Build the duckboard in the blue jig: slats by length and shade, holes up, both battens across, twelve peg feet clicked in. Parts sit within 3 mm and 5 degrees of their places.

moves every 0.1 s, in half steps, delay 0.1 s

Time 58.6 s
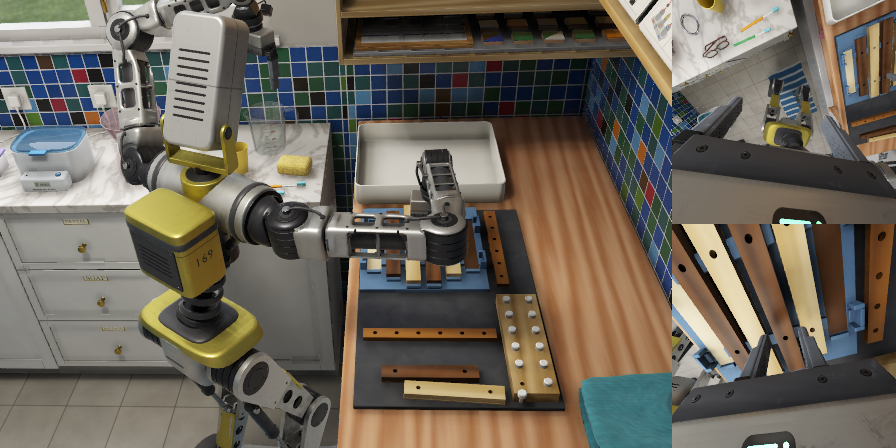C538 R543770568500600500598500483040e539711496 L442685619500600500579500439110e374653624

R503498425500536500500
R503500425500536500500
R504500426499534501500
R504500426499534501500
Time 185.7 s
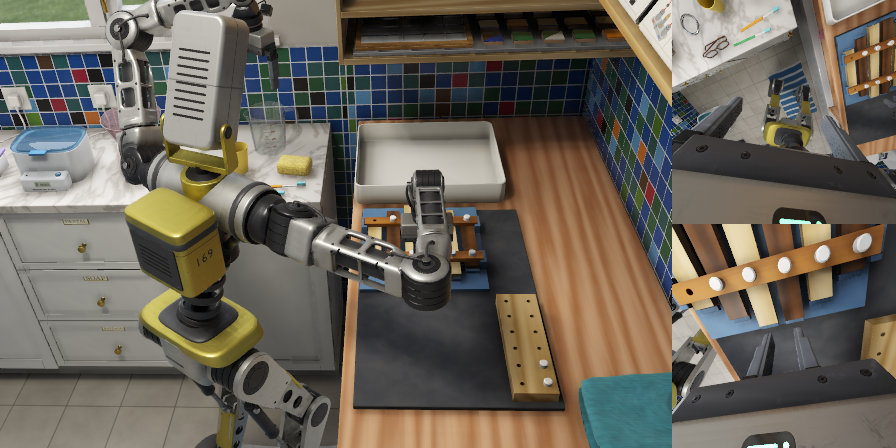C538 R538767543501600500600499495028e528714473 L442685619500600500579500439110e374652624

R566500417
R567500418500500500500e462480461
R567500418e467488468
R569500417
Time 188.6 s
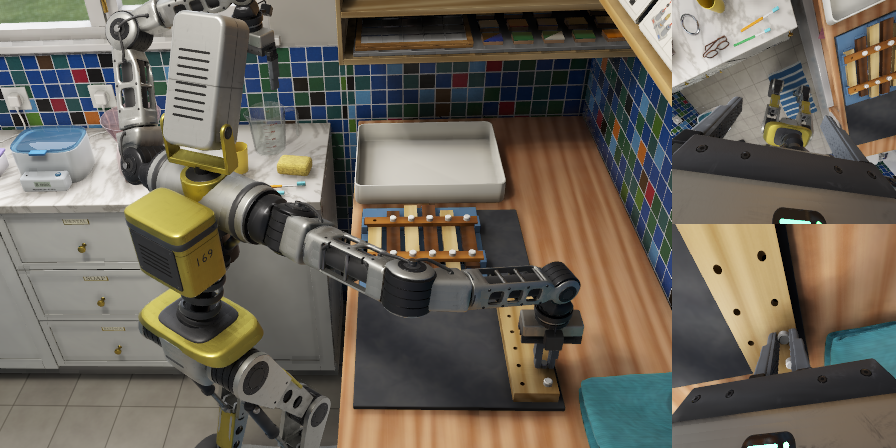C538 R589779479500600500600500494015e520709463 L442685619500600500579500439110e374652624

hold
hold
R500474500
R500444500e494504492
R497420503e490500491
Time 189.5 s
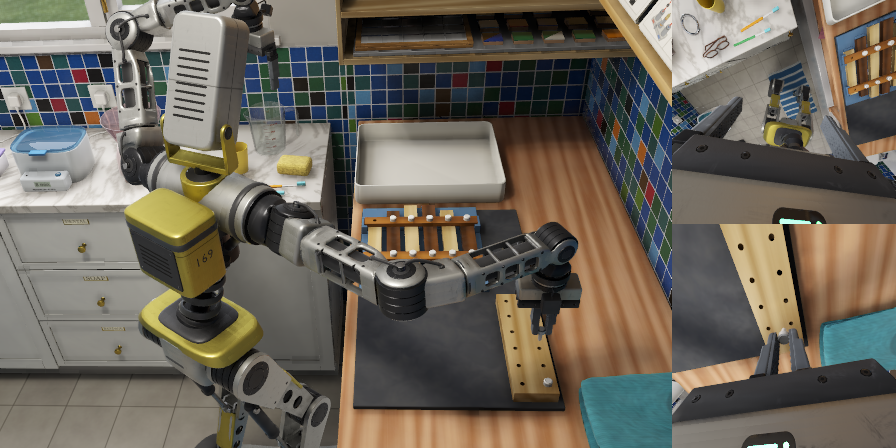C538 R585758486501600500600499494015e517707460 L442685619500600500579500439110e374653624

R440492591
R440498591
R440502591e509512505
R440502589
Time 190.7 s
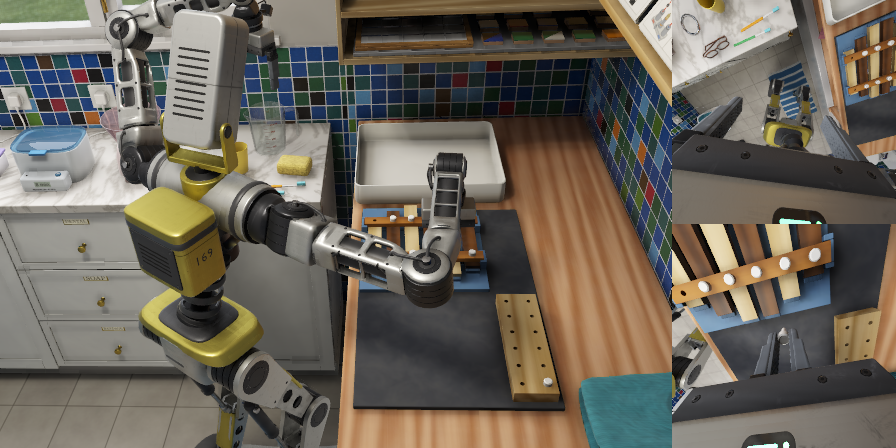C538 R545756546501600500600499494015e529714475 L442685619500600500579500439110e374652624

R442500590
R440500589
R440500589
R442502590e517512604
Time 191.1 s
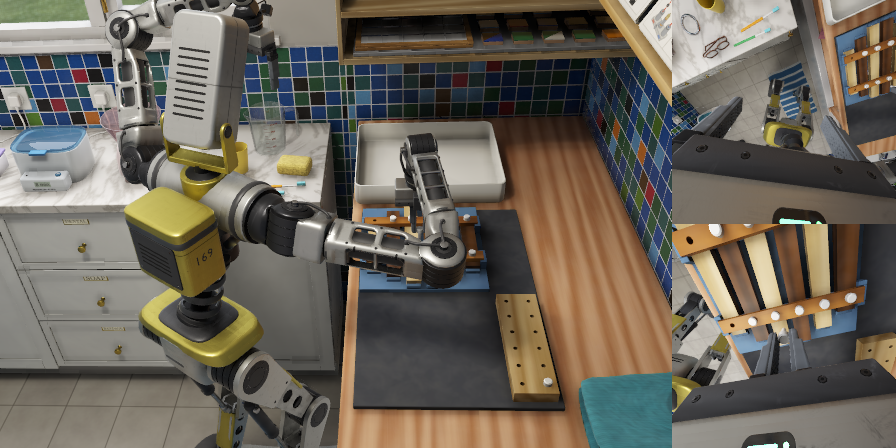C538 R532756566500600500600500494015e538721494 L442685619500600500579500439110e374652624

R442502590e511490598
R442502590e504480597
R440506589e497476596
R443516586e489486594
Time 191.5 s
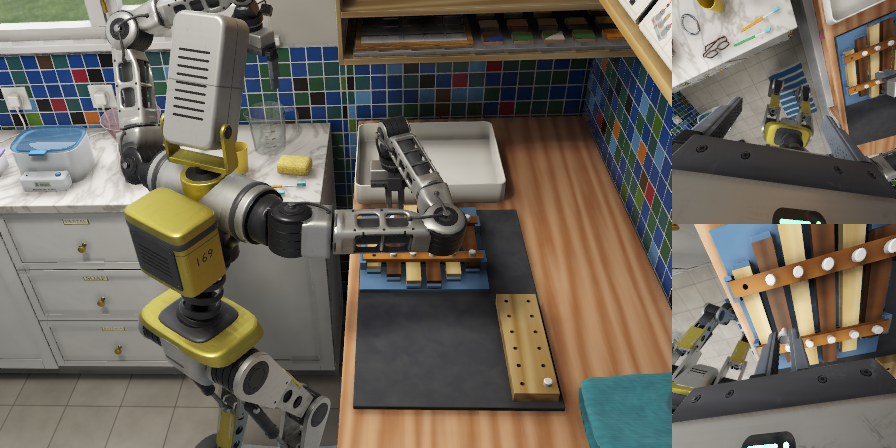C538 R519757586500600500600500494015e541720517 L442685619500600500579500439110e374652624

R449524578e482502586
R462534555e486512555
R479538530e492514527
R494528513
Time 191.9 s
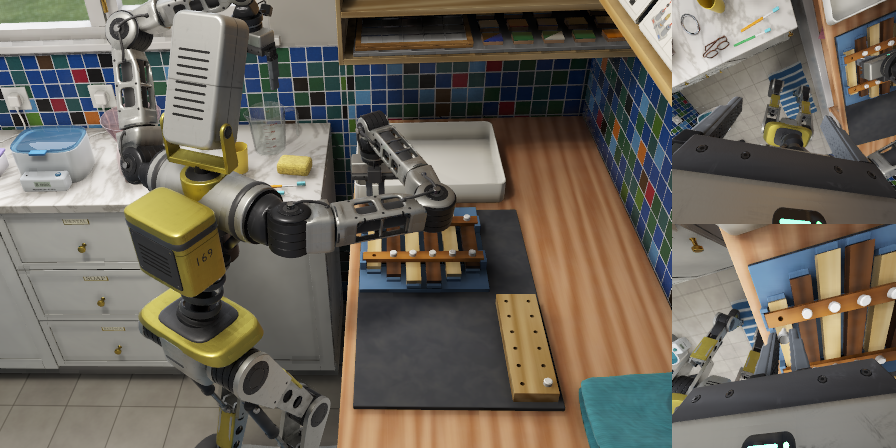C538 R510762600501600500600499494015e538719535 L442685620500600500579500439110e374652624

R500516503
hold
hold
R500502500
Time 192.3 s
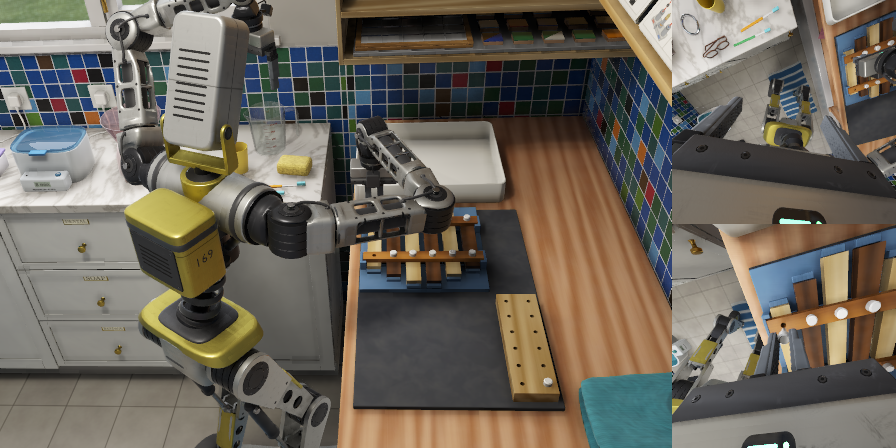C538 R509766602500600500600500494015e537721536 L442685619500600500579500439110e374653624

hold
R500500500
hold
R500502500
R500510500
R499518499500498500500
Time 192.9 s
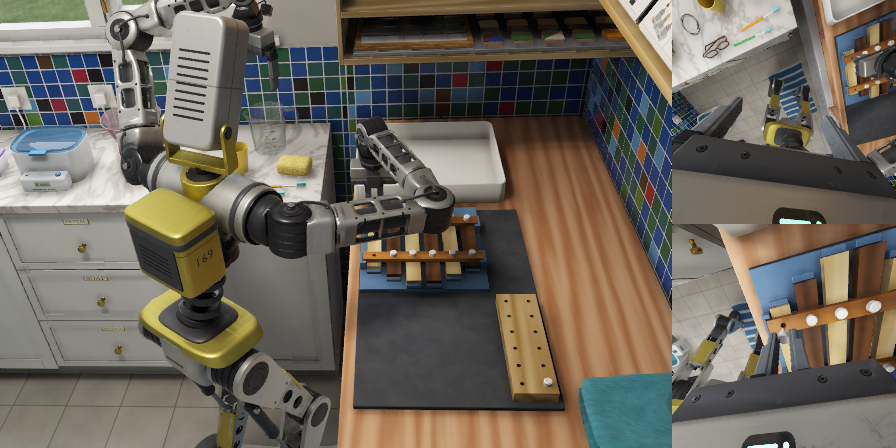C538 R509766602500600500600500494015e537721536 L442685619500600500579500439110e374653624

R500520500
R500520500
R500520500
R500518500
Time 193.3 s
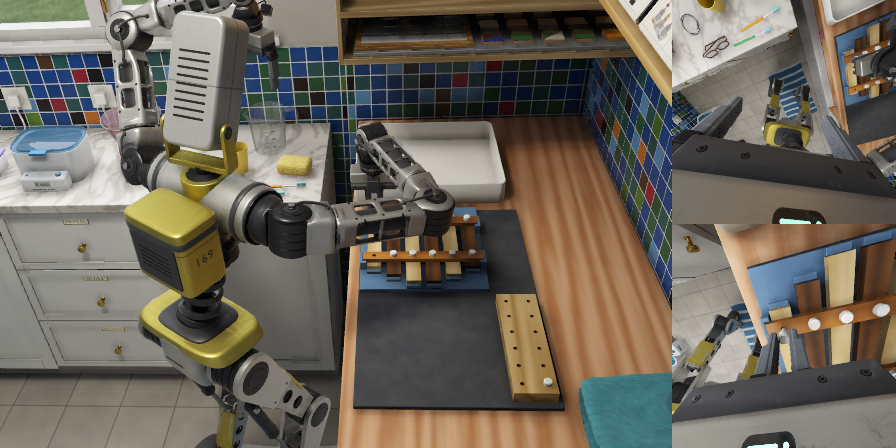C538 R509770602500600500600500495015e537723536 L442685619500600500579500439110e374653624

R500518500
R500522500
R501526499
R500528497
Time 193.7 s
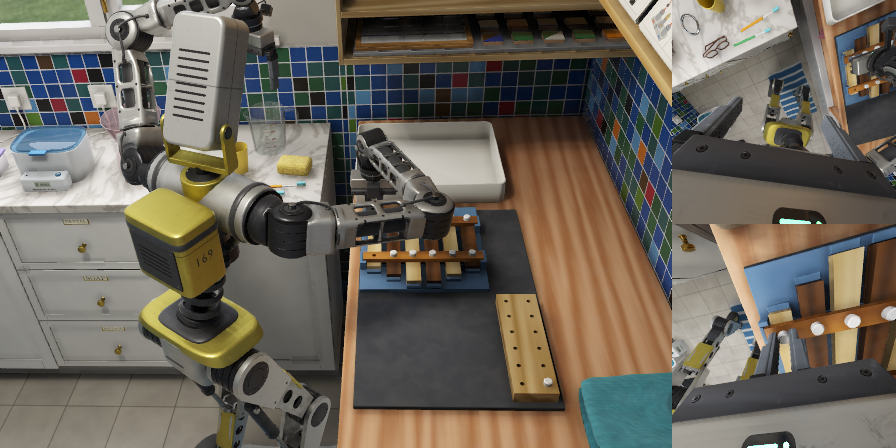C538 R509774602500600501600500495015e537725535 L442685619500600500579500439110e374653624

R501532499
R501536499
R501540499
R500530497
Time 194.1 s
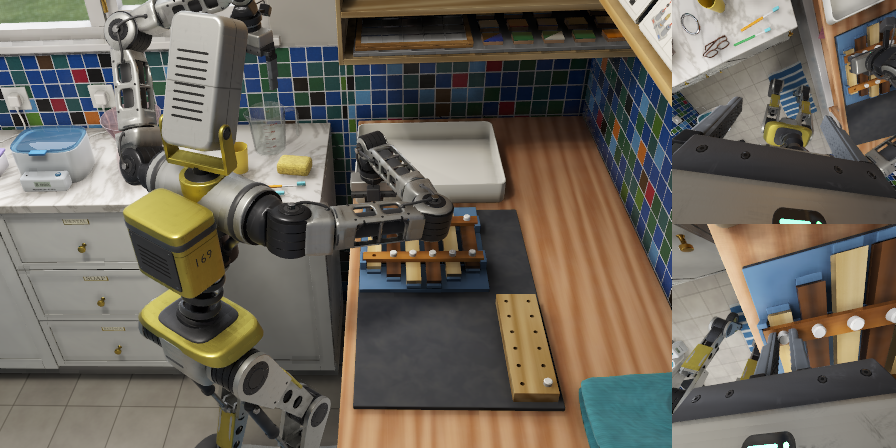C538 R509776602501600501600499495015e537726535 L442685619500600500579500439110e374652624

R500514497
R500506497
R500504497
hold
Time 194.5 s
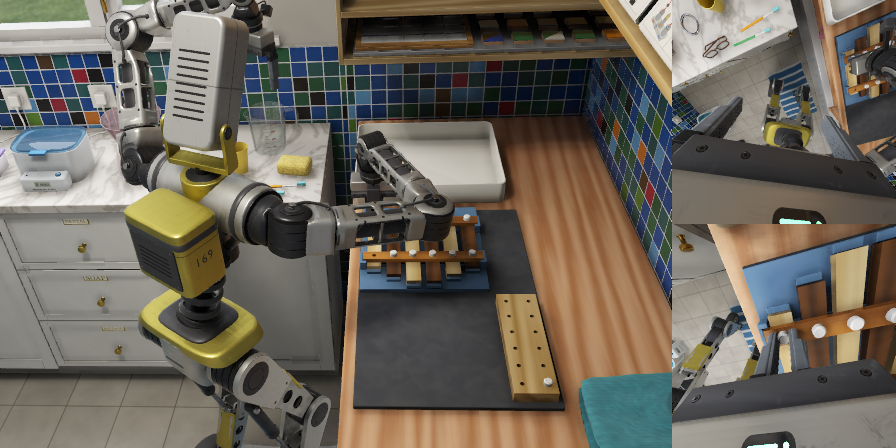C538 R509776602501600501600499495015e537726535 L442685619500600500579500439110e374653624

hold
hold
R500500500500500500500
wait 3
R500500500500500500510
R500500500500500500507
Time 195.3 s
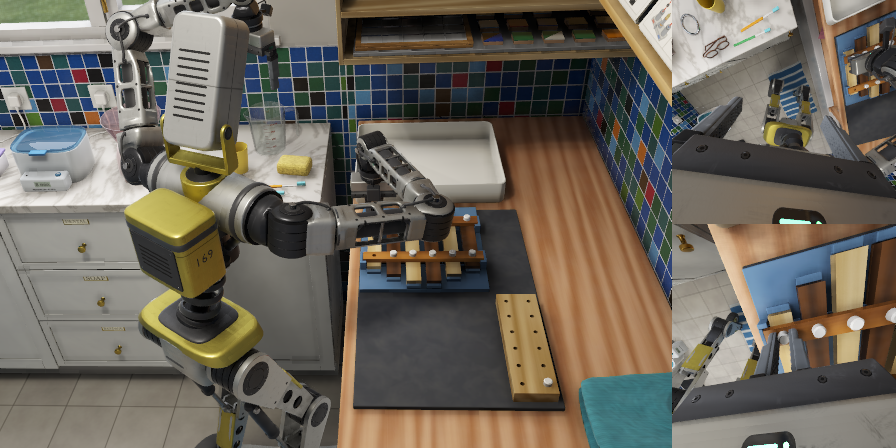C538 R509776602501600501600500495015e537726535 L442685619500600500579500439110e374653624

hold
hold
R501492499
R501470496497500500500
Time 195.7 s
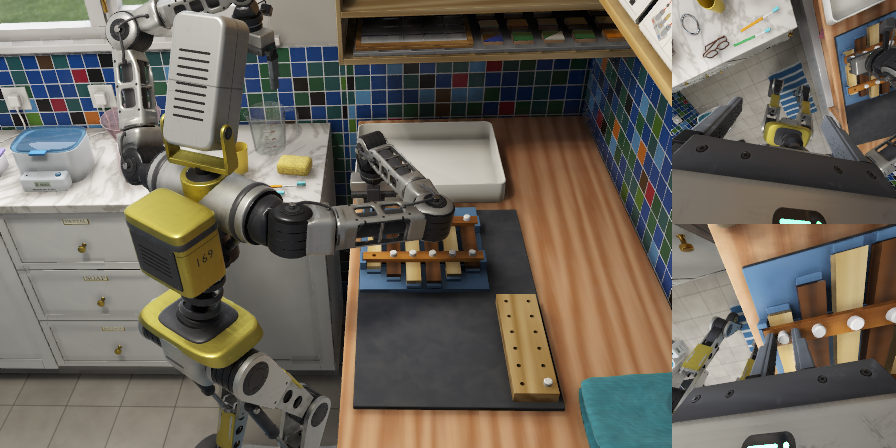C538 R509776602501600501600500495022e537726535 L442685619500600500579500439110e374653624

R510458482
R531466450
R548480422500500500506
R553490410
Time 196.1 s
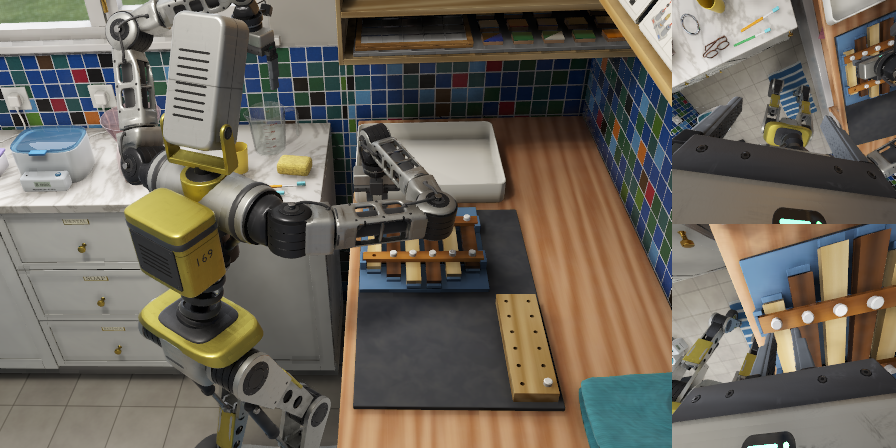C538 R511769599501600500600499495022e539722530 L442685620500600500579500439110e374653624

R551496409
R553498410
R556500410
R556500410
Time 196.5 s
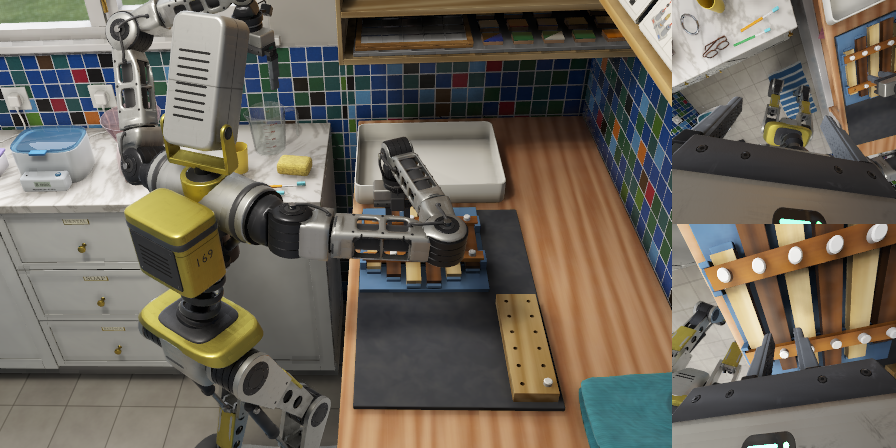C538 R524767576501600501600499495028e540721506 L442685619500600500579500439110e374653624

R553500410
R553500410
R554500409
R554500412
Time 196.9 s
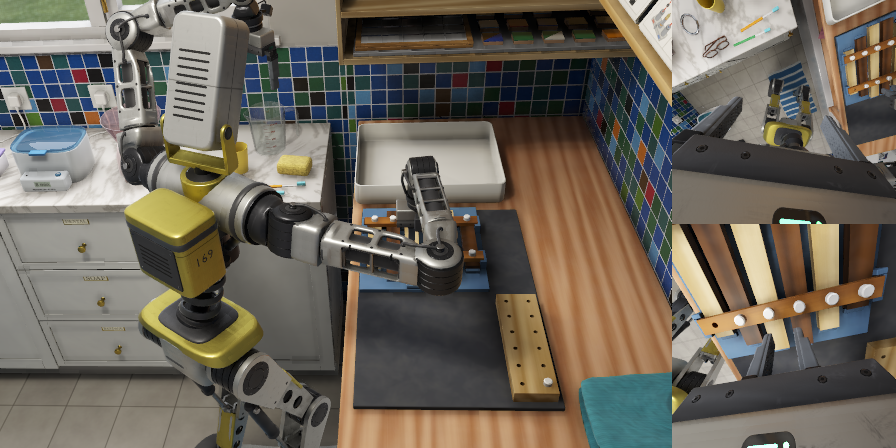C538 R536767556500600500600500495028e534717484 L442685619500600500579500439110e374653624

R554500412
R554500412
R554500409
R554500409e459490453
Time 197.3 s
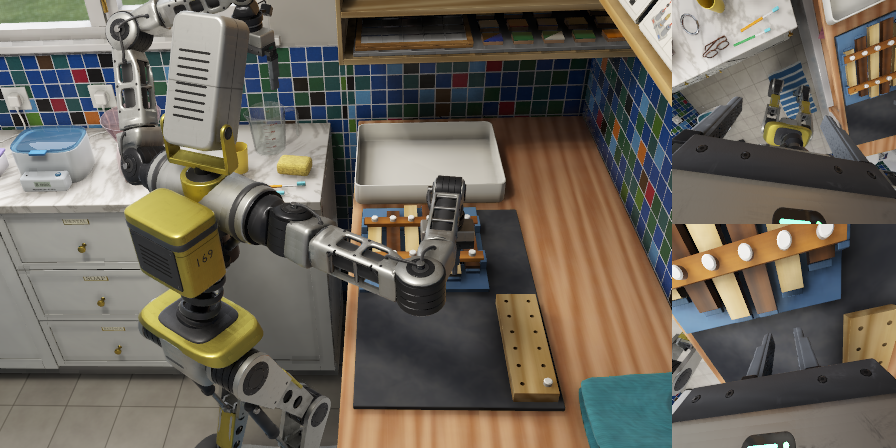C538 R548767536500600500600500495028e524713468 L442685619500600500579500439110e374653624

R554500412
R554500412
R554502409
R554500409
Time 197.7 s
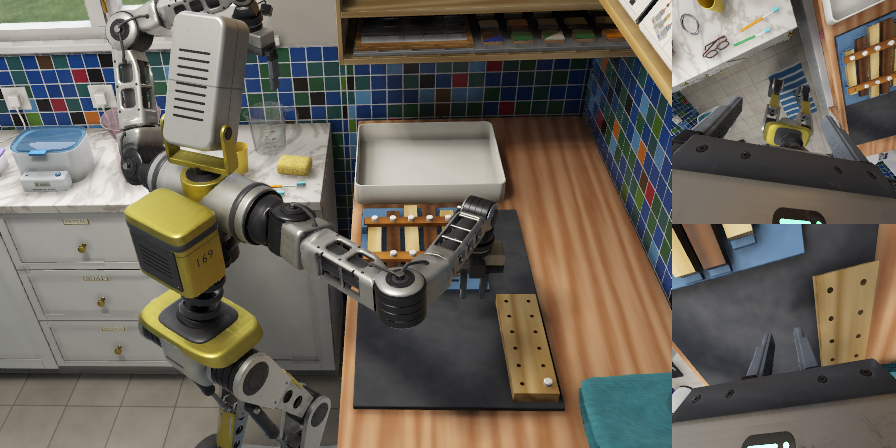C538 R560767516500600501600500495028e515710458 L442685619500600500579500439110e374653624

R554500412
R554500412e491504492
R553500410
R553502410
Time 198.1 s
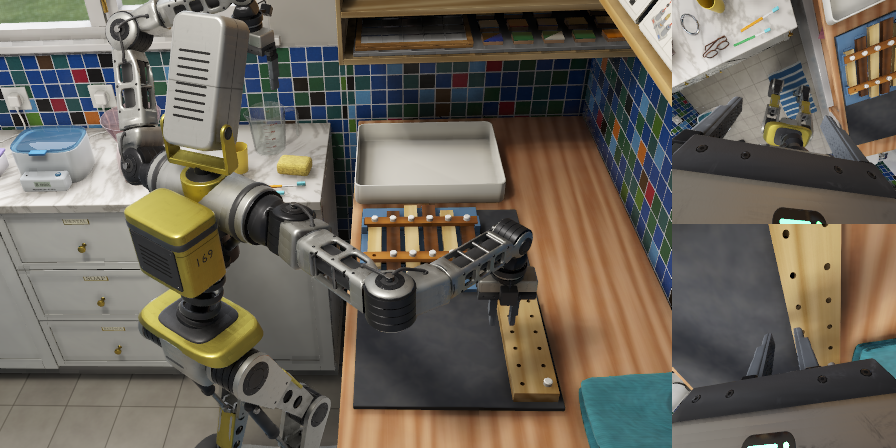C538 R572767496500600500600500495028e511709455 L442685619500600500579500439110e374653624

R554506412
R554510415
R545516425
R532524449
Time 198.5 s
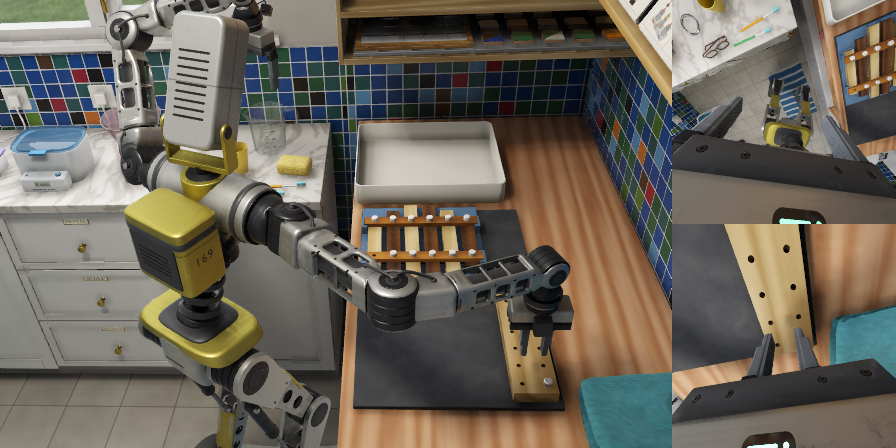C538 R583768475500600501600500495028e513710457 L442685619500600500579500439110e374652624

R518526471
R509520490
R501512499
hold
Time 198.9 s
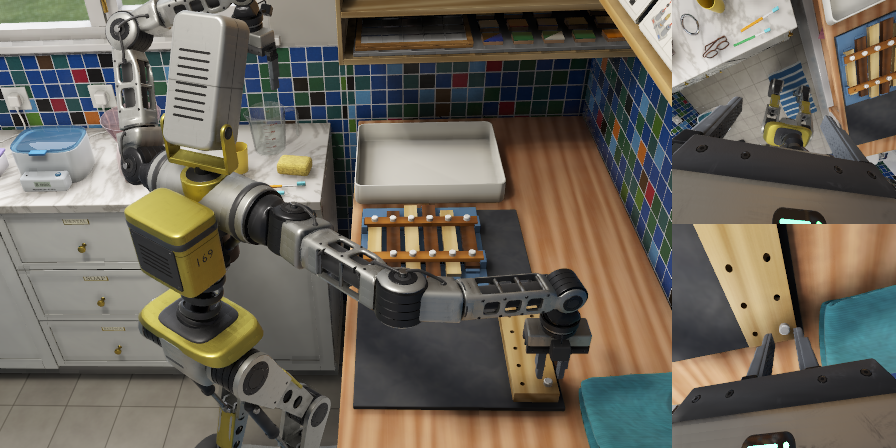C538 R588773467500600500600500495028e516711459 L442685619500600500579500439110e374652624

R500502500
hold
hold
R500512500500502500500
R500522500
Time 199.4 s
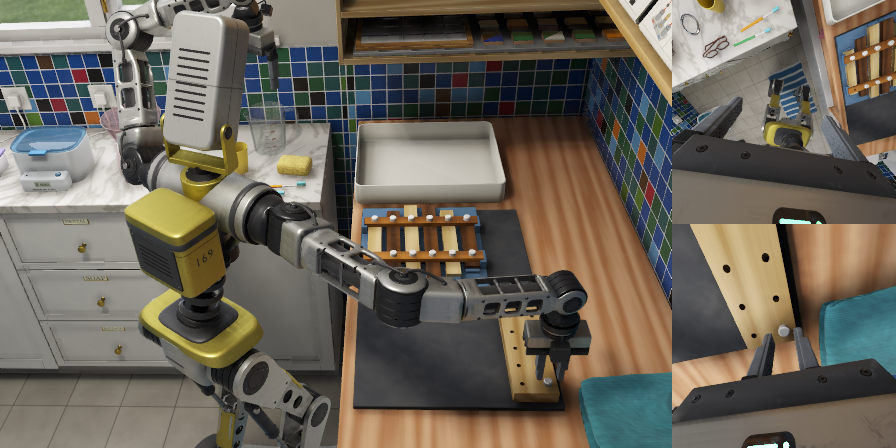C538 R588774467501600500600499495028e516711459 L442685619500600500579500439110e374652624

R501522499
R500518500
R500510500
hold
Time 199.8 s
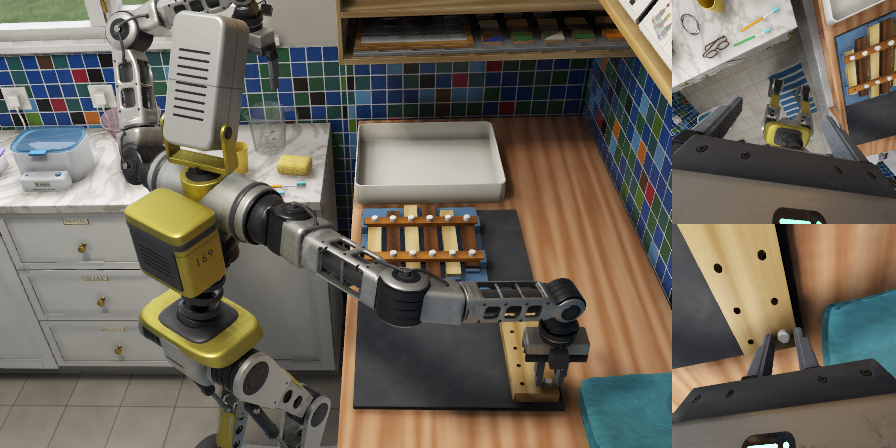C538 R588779467501600500600499494028e517711460 L442685619500600500579500439110e374652624

hold
R500500500500500500472
hold
hold
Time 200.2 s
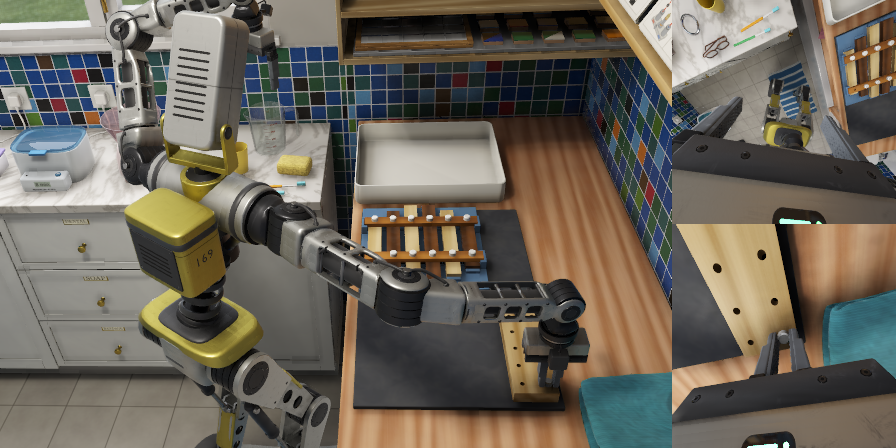C538 R588779467501600500600499494015e517711460 L442685619500600500579500439110e374652624

hold
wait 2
R500474500
R499444501e495502493
R492420509e488502489
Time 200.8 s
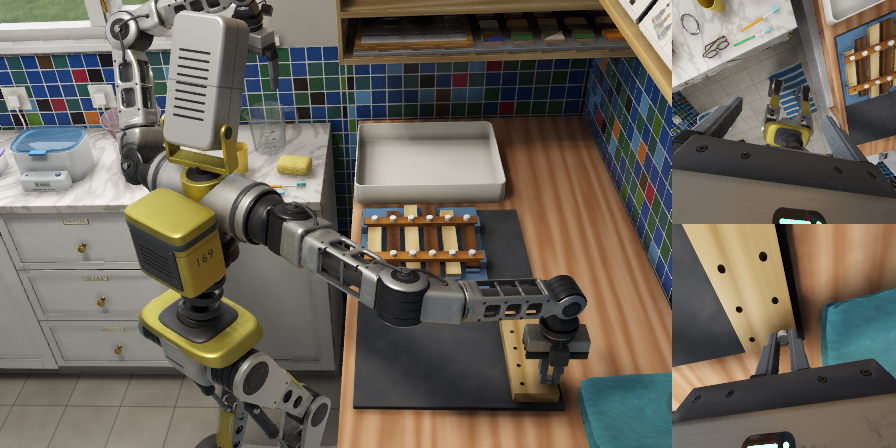C538 R588775467501600500600499494014e517711460 L442685619500600500579500439110e374652624

R483414522
R462436546
R440464570
R430482582
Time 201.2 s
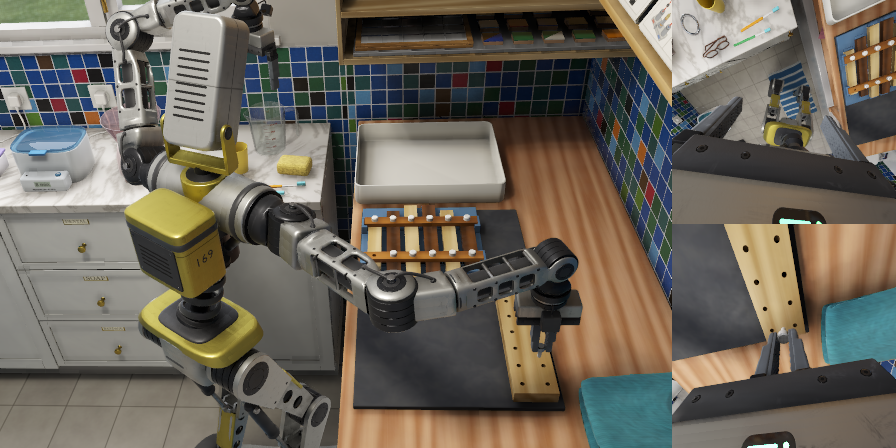C538 R582759475501600500600499494014e513710456 L442685619500600500579500439110e374653624

R429492586
R429500586e485500490
R429502586e496508496
R429502586
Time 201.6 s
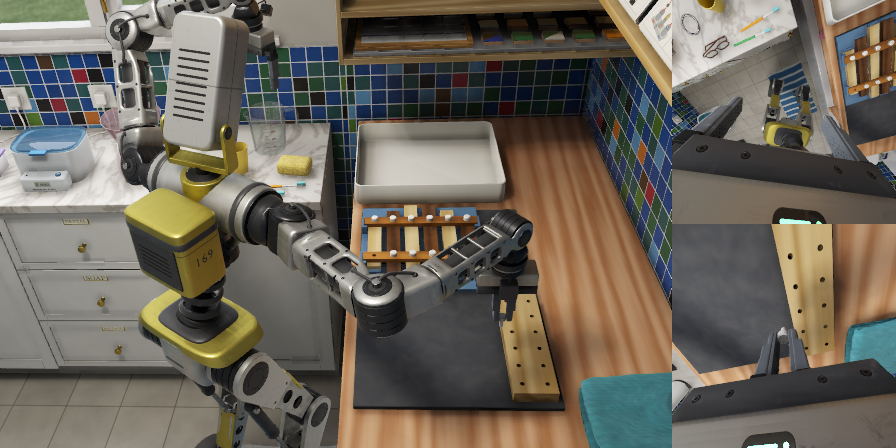C538 R567757494501600500600499494014e507708453 L442685619500600500579500439110e374653624

R427502588
R427502588
R429502586
R430502588
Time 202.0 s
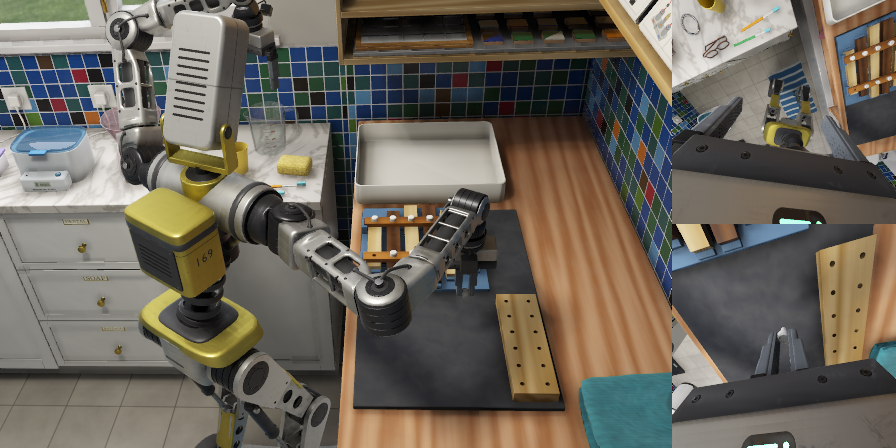C538 R551757513501600500600499494014e509709453 L442685619500600500579500439110e374652624

R430502585
R430502585
R430500585
R430500585
